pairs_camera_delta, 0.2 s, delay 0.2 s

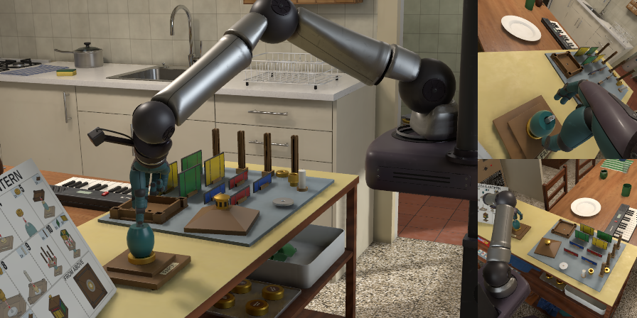R -199 102 1456, -8 96 26, -13 -27 95, 69, tips 15 4 124, 24 89 126, 6 89 125, -10 40 63, -22 39 56. Base. Camera 1460, -3 -97 -26

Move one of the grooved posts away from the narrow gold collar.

position x=-1 y=-20 z=-5 rotation rx=+0.0 ry=+0.1 rz=-0.1 grip=-1 thumb thumb_x=+0 thumb_y=+0 thumb_z=+0 index index_x=+0 index_y=+0 index_z=+0 middle middle_x=+0 middle_y=+0 middle_z=+0 ring ring_x=+0 ring_y=+0 ring_z=+4 little little_x=+1 little_y=+0 little_z=+4 | base forward=+0 left=+0 turn_left=+0.0
